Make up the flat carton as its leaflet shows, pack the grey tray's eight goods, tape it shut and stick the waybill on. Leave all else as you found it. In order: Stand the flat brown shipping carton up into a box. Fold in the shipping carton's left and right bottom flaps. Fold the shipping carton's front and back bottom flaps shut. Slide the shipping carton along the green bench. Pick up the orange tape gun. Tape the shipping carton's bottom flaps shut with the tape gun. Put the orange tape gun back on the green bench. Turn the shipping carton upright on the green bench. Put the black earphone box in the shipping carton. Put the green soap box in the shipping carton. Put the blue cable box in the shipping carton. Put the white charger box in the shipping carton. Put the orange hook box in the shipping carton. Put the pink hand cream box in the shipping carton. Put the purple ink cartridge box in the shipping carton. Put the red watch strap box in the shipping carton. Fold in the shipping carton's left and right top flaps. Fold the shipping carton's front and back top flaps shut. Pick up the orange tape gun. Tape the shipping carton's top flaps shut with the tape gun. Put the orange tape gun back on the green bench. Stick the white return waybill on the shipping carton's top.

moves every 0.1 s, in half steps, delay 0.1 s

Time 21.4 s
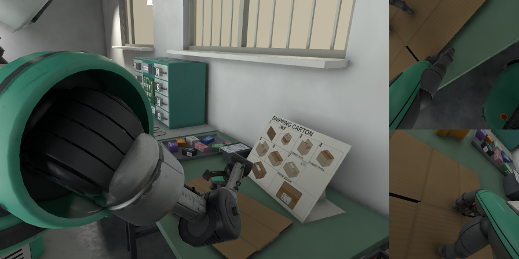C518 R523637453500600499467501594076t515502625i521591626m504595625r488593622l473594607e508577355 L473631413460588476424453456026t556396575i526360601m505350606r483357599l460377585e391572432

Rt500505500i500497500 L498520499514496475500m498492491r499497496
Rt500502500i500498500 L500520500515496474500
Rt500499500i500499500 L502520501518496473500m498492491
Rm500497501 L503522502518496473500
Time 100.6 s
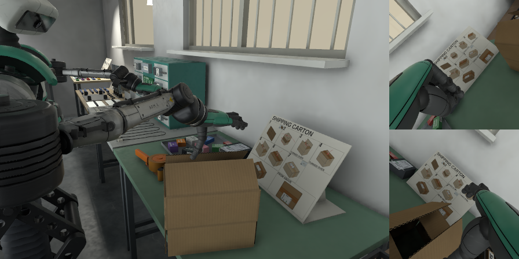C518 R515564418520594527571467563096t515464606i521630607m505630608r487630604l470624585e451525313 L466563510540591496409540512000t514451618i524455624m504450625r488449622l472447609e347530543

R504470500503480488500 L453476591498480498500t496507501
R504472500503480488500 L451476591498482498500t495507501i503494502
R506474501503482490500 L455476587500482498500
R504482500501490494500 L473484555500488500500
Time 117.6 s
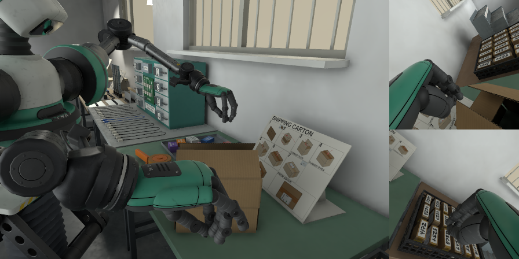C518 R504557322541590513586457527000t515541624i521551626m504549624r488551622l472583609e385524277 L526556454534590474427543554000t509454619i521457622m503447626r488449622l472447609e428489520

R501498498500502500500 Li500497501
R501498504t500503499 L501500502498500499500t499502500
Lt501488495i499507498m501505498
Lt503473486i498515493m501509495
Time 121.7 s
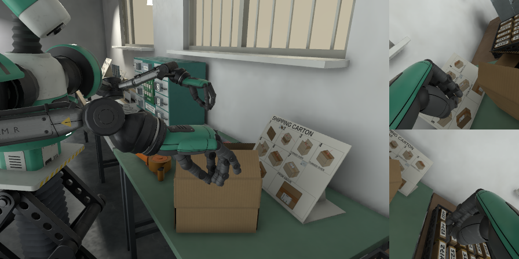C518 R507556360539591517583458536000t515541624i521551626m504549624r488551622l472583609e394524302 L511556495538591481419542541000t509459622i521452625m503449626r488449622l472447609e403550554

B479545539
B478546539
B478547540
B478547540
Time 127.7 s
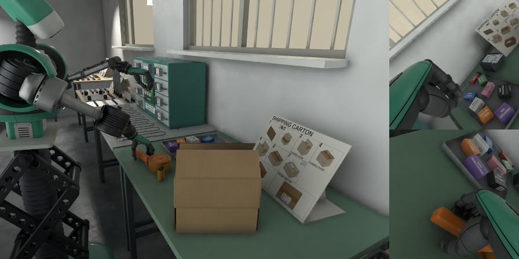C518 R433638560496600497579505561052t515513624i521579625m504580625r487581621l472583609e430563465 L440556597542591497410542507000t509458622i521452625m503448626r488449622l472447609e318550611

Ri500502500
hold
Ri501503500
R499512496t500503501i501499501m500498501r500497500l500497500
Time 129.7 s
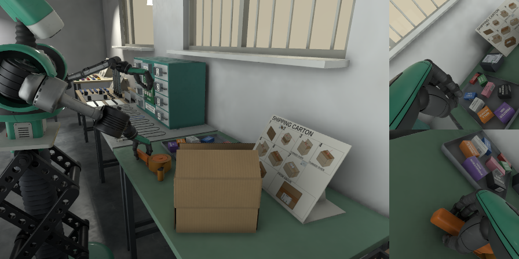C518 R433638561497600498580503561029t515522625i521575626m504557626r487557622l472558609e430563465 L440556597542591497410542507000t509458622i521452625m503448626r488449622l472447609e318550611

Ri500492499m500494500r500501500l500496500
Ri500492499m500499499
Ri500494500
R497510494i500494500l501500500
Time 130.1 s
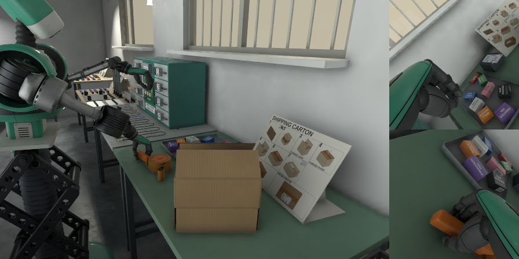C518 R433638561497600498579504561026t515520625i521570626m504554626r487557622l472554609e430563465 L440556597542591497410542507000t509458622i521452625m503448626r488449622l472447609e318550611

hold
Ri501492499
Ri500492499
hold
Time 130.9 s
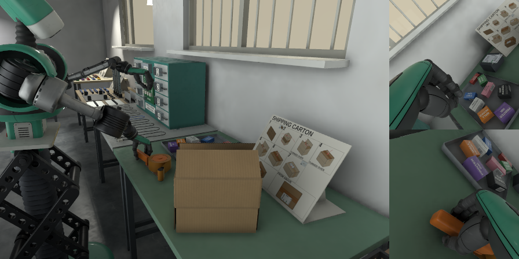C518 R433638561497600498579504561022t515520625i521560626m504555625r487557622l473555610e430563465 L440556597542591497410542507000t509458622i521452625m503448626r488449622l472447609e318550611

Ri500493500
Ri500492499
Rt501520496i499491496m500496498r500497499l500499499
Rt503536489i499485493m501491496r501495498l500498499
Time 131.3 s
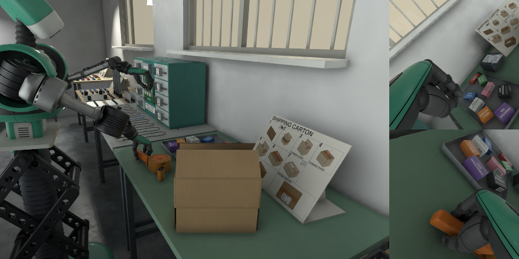C518 R433638561496600498579504561018t515521625i521554626m504555625r487557622l473555610e430563465 L440556597542591497410542507000t509458622i521452625m503448626r488449622l472447609e318550611

Rt505546480i498480489m501488494r501494498l500497499
Rl501497499
Rt505543480i497477489m500487493r501494498l501496499
Rt504542481
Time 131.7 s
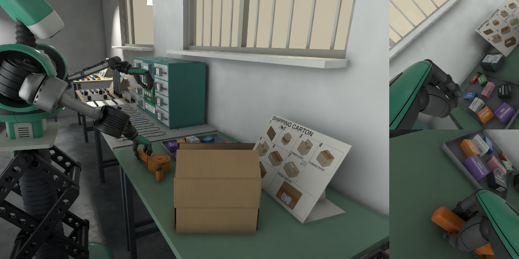C518 R433638560496600497579505561011t516527624i522554625m504553625r488556622l472554609e430563465 L440556597542591497410542507000t509458622i521452625m503448626r488449622l472447609e318550611

Rr501494497
hold
hold
hold
hold
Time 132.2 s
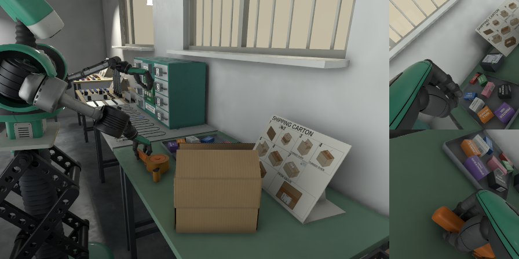C518 R433638561496600498579505561010t516527624i522554626m501551624r488555621l472552609e430563465 L440556597542591497410542507000t509458622i521452625m503448626r488449622l472447609e318550611

hold
Rt502542480m504488494r500496498l502498499
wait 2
Ri497476488m497491495l501499500
hold
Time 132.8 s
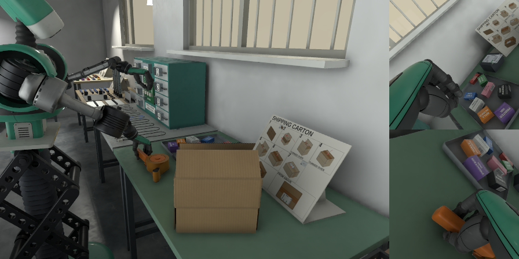C518 R433638560496600498579505561010t517527624i522554626m508551625r487555621l473552608e430563465 L440556597542591497410542507000t509458622i521452625m503448626r488449622l472447609e318550611

hold
Rt502541481m500490494l502497499
hold
hold
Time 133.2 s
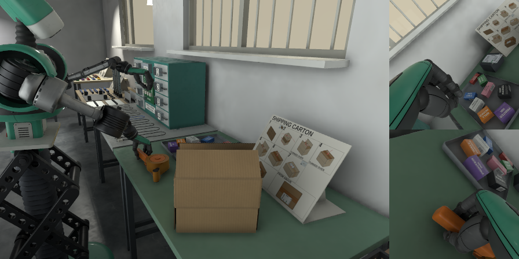C518 R433638560496600497579505561009t516528624i522554626m504551625r487555621l473553609e430563465 L440556597542591497410542507000t509458622i521452625m503448626r488449622l472447609e318550611

R500500500500500500500
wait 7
Rt500530489i498483492m500493496r501497499l501498499
Rt500509498i499495498m500498499r500499500l500499500
Rt500499500i500501500m500501500r500501500l500501500
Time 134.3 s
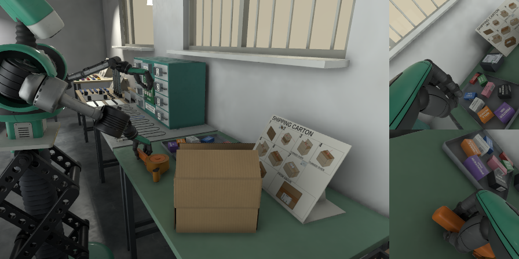C518 R433638560495600497579505561010t516527624i522554626m505551625r487555621l473553609e430563465 L440556597542591497410542507000t509458622i521452625m503448626r488449622l472447609e318550611

Rt500499500i500501500m500501500r500501500l500502500
Rt500499499i500502500m500502499r500502500l500502500
Rt500499499i500503500m500503499r500503500l500503500
Rt500496500i500510500m500509500r500507500l500507500
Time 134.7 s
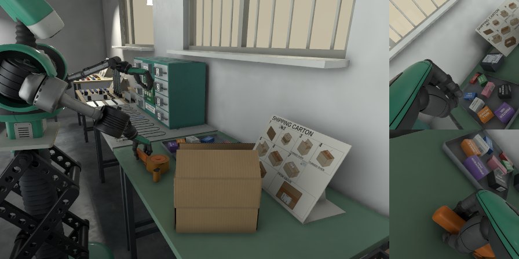C518 R433638560496600497579505561015t516524624i522555625m505553625r487557621l473555609e430563465 L440556597542591497410542507000t509458622i521452625m503448626r488449622l472447609e318550611

Rt499492501i500518500m500518501r500510500l500514500
Rt499487500i500525499m500523499r500516501l499515501
Rt499486500i499527498m500520500r500518501l500518501
Rt500493500i498522497m500511500l501513500
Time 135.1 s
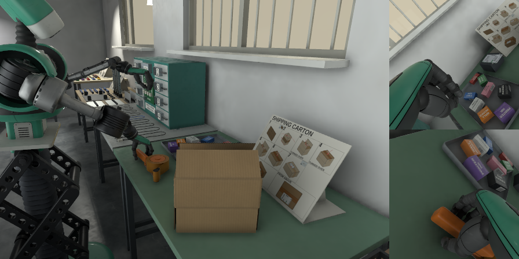C518 R433638561496600498579505561047t515514624i522576625m505575624r487572622l472571610e430563465 L440556597542591497410542507000t509458622i521452625m503448626r488449622l472447609e318550611

R500500500t500499500i499510499r500507500l501510499
Rt500504500i500496502m499502501l500505499
Ri501490503
hold
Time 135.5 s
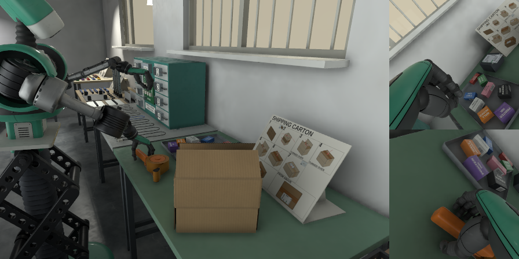C518 R433638561496600498579505561058t515511624i521588624m504581625r487582622l473583609e430563465 L440556597542591497410542507000t509458622i521452625m503448626r488449622l472447609e318550611

Ri500495501
Ri500496500
hold
Ri500497500
Ri500498500
R499496499
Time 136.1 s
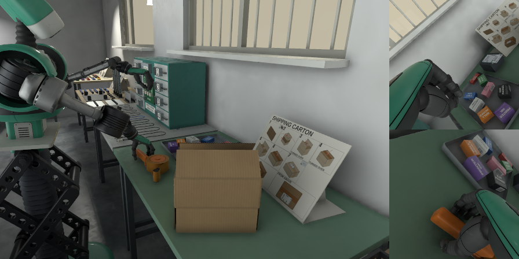C518 R433638561496600498579504561054t515512624i521581626m504582625r487582622l472584609e430563465 L440556597542591497410542507000t509458622i521452625m503448626r488449622l472447609e318550611

R497472497497500500500
R497446497i500501500m500499500
R499432499
R499430499
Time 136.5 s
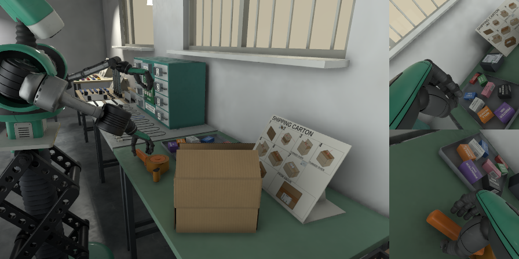C518 R432631560496600497579505561053t515512624i521580625m504581625r487582622l472584609e432561464 L440556597542591497410542507000t509458622i521452625m503448626r488449622l472447609e318550611

R500428500e520468497
R499434501e517468500
R500460500
hold
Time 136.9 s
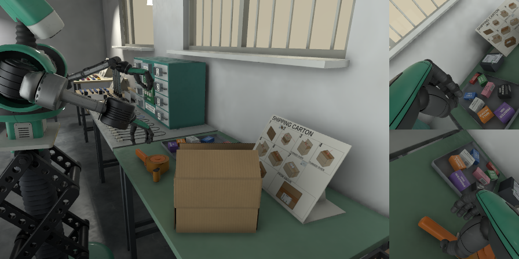C518 R432616560496600497579505561053t515512624i521581625m504581625r487582622l472584609e436555463 L440556597542591497410542507000t509458622i521452625m503448626r488449622l472447609e318550611

hold
R500506500500502500500t500501500i500499500m500499500r500499500l500499500
R499538501500506500500
R497572500500510500500
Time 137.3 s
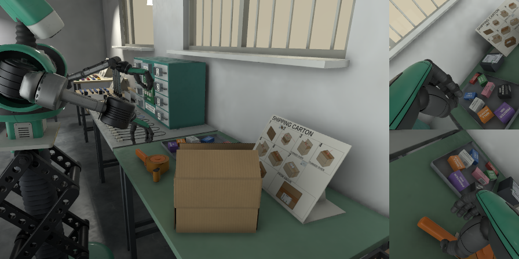C518 R433617560496600497580505560053t515513624i521580625m504581626r487581622l472583609e436555463 L440556597542591497410542507000t509458622i521452625m503448626r488449622l472447609e318550611

R499582499500510500500
R501574499500508500500e479528510
R500556500e484518510
R499540499e489514506
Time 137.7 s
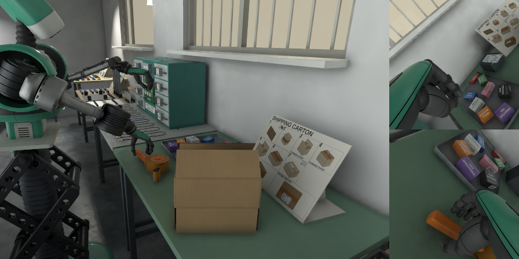C518 R432634560495600496584506554052t515513624i521580625m504580626r487581622l472583609e431562466 L440556597542591497410542507000t509458622i521452625m503448626r488449622l472447609e318550611

R500530500e492510503
R500522500
R499514499i500501500
R497514497
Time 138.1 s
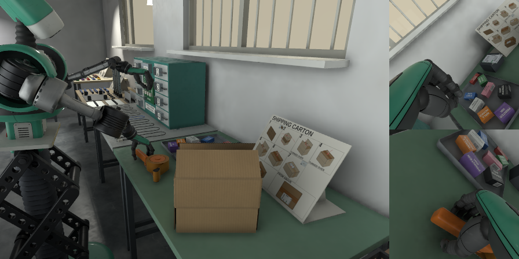C518 R432638560496600497584504554050t515513624i521578625m504579625r487581622l472583609e429564467 L440555597542591497410542507000t509458622i521452625m503448626r488449622l472447609e318550611

R497514497499500501500i501503500m501501500
hold
Ri501504501m501502500
R499512499t500503500i501499501m500498501r500497500l500497500
R499510499t500505500i500496501m500496501r500495500l500495500
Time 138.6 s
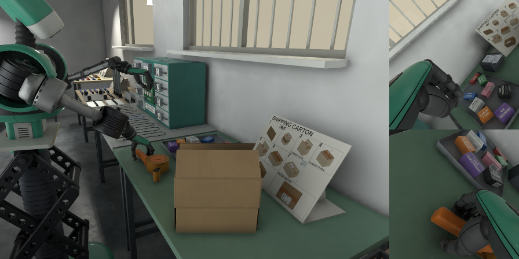C518 R432638560497600498584503554051t515513624i521579625m504580625r487581622l472583609e429564466 L440556597542591497410542507000t509458622i521452625m503448626r488449622l472447609e318550611

R499508499r500495500l500495500
R497508497t500504500i500496500m500495500r500495500l500495500
Rt500504500i501495500m500495500r500494500l500495500
Rm500495500r500494500l500495500
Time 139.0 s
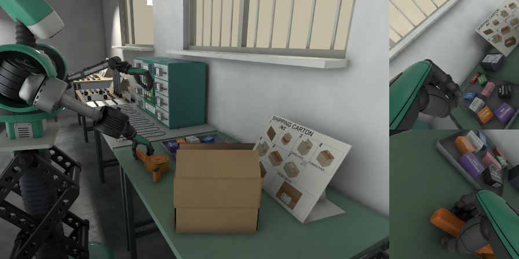C518 R433638560497600498584503554043t515518624i520576625m504576625r487575622l472577609e429564466 L440556597542591497410542507000t509458622i521452625m503448626r488449622l472447609e318550611

Rt500503500m500495500r500494500l500495500
Rt500504500i500495500m500495500r500494500l500495500
Rm500495500r500494500l500495500
Rt500504500i500495500m500495500r500494500l500495500
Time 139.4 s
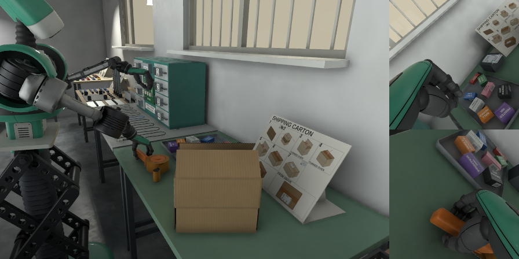C518 R433638560497600498584503554035t515522624i521576626m504569625r487567622l472570609e429564466 L440556597542591497410542507000t509458622i521452625m503448626r488449622l472447609e318550611

Rt500499500i500494500m500495500r500494500l500495500
Rm500495500r500494500l500495500
Rm500495500r500494500l500495500
Ri500493500m500495500r500494500l501495500
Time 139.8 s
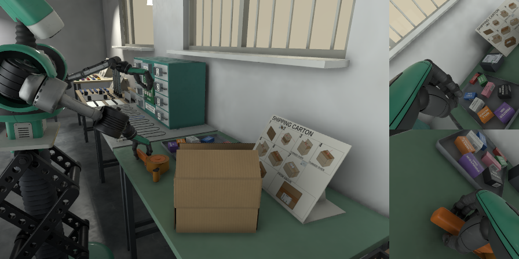C518 R433638560497600498584503554031t515523624i521575626m504563626r487559622l472564609e429564466 L440556597542591497410542507000t509458622i521452625m503448626r488449622l472447609e318550611

Rt500499500m500495500r501499499l501495500
Ri500492499m500495500l500495500
Ri500491499m500494500l500495500
Rm500499499l500496500
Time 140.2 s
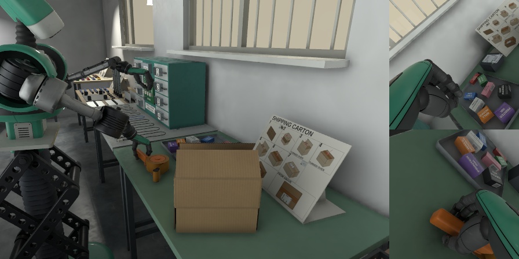C518 R433638561497600498584503554029t515521624i521573626m504557626r488557622l472557609e429564466 L440556597542591497410542507000t509458622i521452625m503448626r488449622l472447609e318550611

Ri500494500
Ri500494500l501500500
Ri500493500
Ri500492499
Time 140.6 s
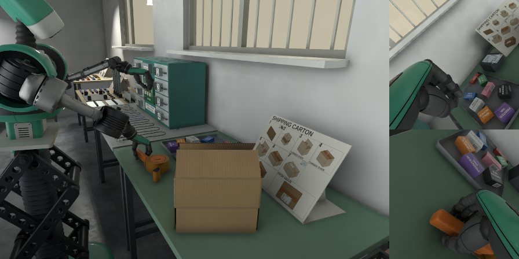C518 R433638561497600498584503554027t515520624i521568626m504556625r488557621l472554610e429564466 L440556597542591497410542507000t509458622i521452625m503448626r488449622l472447609e318550611

Ri500491499
Ri500492499l500499500
Ri500494500
Ri500494500
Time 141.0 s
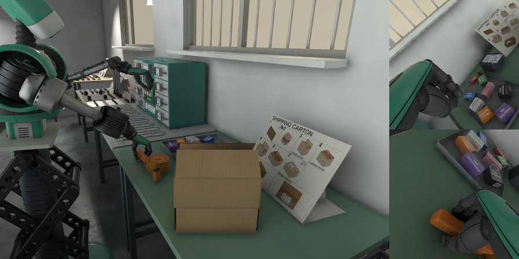C518 R433638560497600498584504554022t515521624i521560626m504556625r488557621l473555610e429564466 L440556597542591497410542507000t509458622i521452625m503448626r488449622l472447609e318550611

Ri500494500
Ri500493499
Rt500513498i500495497m500498499l500498499
Rt502529492i499488494m500494497r500498499
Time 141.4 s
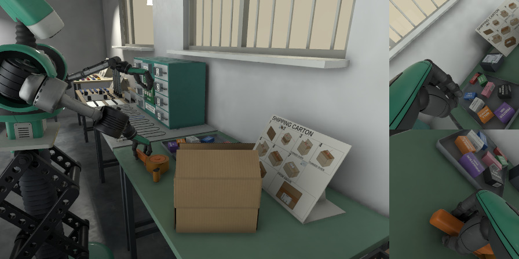C518 R433638560497600498584504554020t515520624i521555626m504556625r488557621l473555610e429564466 L440556597542591497410542507000t509458622i521452625m503448626r488449622l472447609e318550611

Rt504542483i498481490m500491495r500496498l500497499
Rt505542482i498479490m500489495r500496498l501496499
Rt504541482i498477489m501488495
Rl502496499
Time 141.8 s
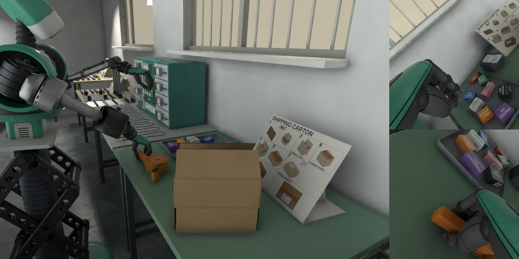C518 R433639560496600497584504554012t516527624i523554625m504554624r488556621l472554609e429564466 L440556597542591497410542507000t509458622i521452625m503448626r488449622l472447609e318550611

hold
Rl502496499
hold
hold
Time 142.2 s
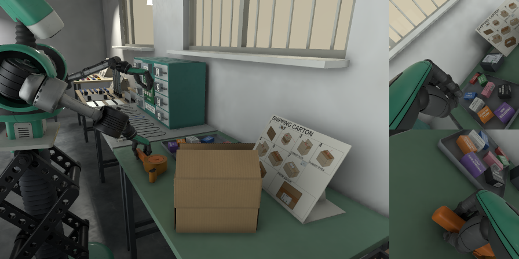C518 R432638561496600498583505555011t516527624i520554625m505552625r488556620l472553609e429564467 L440556597542591497410542507000t509458622i521452625m503448626r488449622l472447609e318550611

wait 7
Rt503540482l503496498
hold
hold
hold
hold
hold
R500500500500500500500
hold
hold
hold
R500500500500500500500t502540482i499477489m500490494l503497499
hold
